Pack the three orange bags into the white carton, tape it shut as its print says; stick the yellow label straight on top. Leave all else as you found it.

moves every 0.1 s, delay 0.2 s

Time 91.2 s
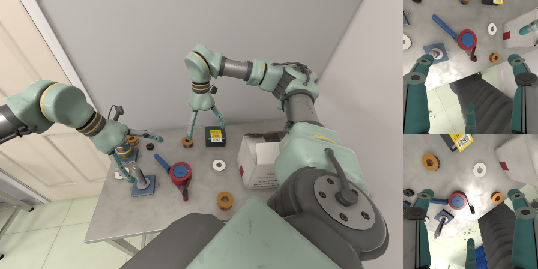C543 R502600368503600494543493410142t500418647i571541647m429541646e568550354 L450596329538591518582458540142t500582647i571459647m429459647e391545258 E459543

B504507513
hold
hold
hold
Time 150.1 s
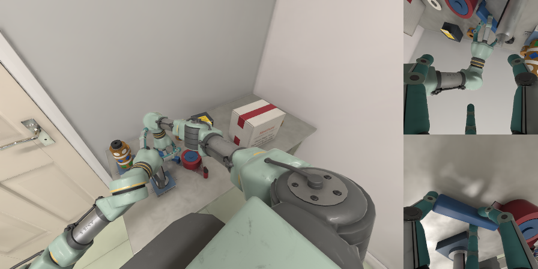C543 R456667384515599495593484466064t500426647i515516648m483517648e498589342 L457612349502540591444576467142t500582647i571459646m429459646e410613249 E459543

R497498498t500497500i502501500m498501500
R497497498t500496499i503501499m497501499
R498497497t500493499i517506498m482506498
R500497497t500490498i530512498m470512498
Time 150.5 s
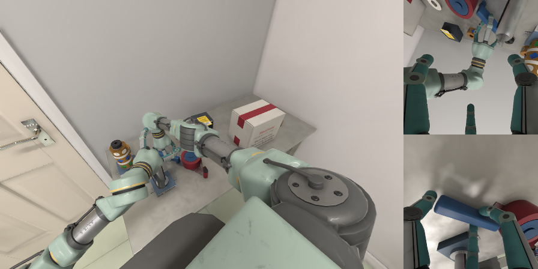C543 R454667384515599494593484466071t500423646i518518648m480519648e493587340 L457612349502541591444576467142t500582647i571459646m429459646e410613249 E459543

Rt500494500i534514499m468513499
Rt500499501m479509499
Rt500504501i513505499
Rt500506501
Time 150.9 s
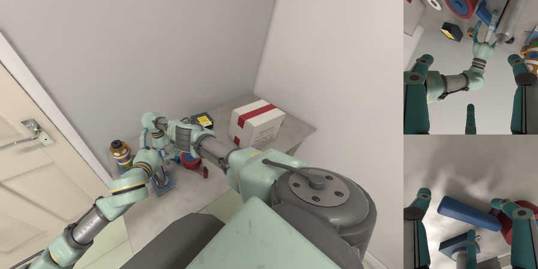C543 R454667385515599494593484466120t500414646i550530647m449531647e491587339 L457612349502540591444576467142t500582647i571459646m429459646e410613249 E459543

Rt500507501
Rt500508500m499500500
Rt500508500
Rt500508500
Rt500507500
